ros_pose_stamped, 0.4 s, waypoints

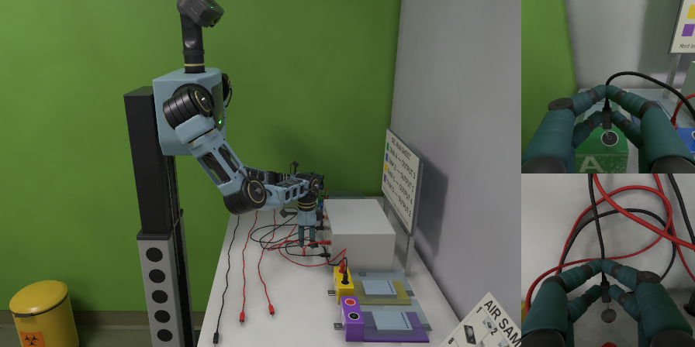R 402 -6 50, 3 0 -100, 7 100 0, 0, tips 19 -11 129, 19 -2 129, -19 7 130, -19 -15 130. L 480 386 126, 100 2 -4, 2 -100 -1, 0, tips 19 2 130, 19 -7 131, -19 -12 130, -19 10 131. Base. Camera 323 -1250 763, -6 94 -34, 100 5 -2
right_pose: {position: {x: 0.4020, y: -0.0056, z: 0.0500}, orientation: {x: 0.035, y: 0.999, z: -0.001, w: 0.015}}
right_gripper: {position: 0.0000}
right_thumb: {thumb_x: 0.0189, thumb_y: -0.0111, thumb_z: 0.1286}
right_index: {index_x: 0.0186, index_y: -0.0017, index_z: 0.1289}
right_middle: {middle_x: -0.0186, middle_y: 0.0072, middle_z: 0.1300}
right_ring: {ring_x: -0.0186, ring_y: -0.0148, ring_z: 0.1296}
left_pose: {position: {x: 0.4804, y: 0.3862, z: 0.1262}, orientation: {x: -0.722, y: -0.003, z: -0.692, w: 0.009}}
left_gripper: {position: 0.0000}
left_thumb: {thumb_x: 0.0186, thumb_y: 0.0021, thumb_z: 0.1298}
left_index: {index_x: 0.0186, index_y: -0.0070, index_z: 0.1311}
left_middle: {middle_x: -0.0186, middle_y: -0.0122, middle_z: 0.1303}
left_ring: {ring_x: -0.0186, ring_y: 0.0097, ring_z: 0.1306}
base: {forward: 0.0000, left: 0.0000, turn_left: 0.000}

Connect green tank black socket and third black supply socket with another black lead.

right_pose: {position: {x: 0.4155, y: -0.0051, z: 0.0500}, orientation: {x: 0.035, y: 0.999, z: 0.000, w: 0.015}}
right_gripper: {position: 0.0005}
right_thumb: {thumb_x: 0.0181, thumb_y: 0.0168, thumb_z: 0.1116}
right_index: {index_x: 0.0186, index_y: -0.0383, index_z: 0.0913}
right_middle: {middle_x: -0.0186, middle_y: -0.0343, middle_z: 0.0917}
right_ring: {ring_x: -0.0186, ring_y: 0.0285, ring_z: 0.0959}
left_pose: {position: {x: 0.4850, y: 0.3823, z: 0.1163}, orientation: {x: -0.722, y: -0.002, z: -0.692, w: 0.009}}
left_thumb: {thumb_x: 0.0187, thumb_y: -0.0281, thumb_z: 0.1063}
left_index: {index_x: 0.0186, index_y: 0.0371, index_z: 0.0900}
left_middle: {middle_x: -0.0186, middle_y: 0.0319, middle_z: 0.0935}
left_ring: {ring_x: -0.0186, ring_y: -0.0346, ring_z: 0.0918}
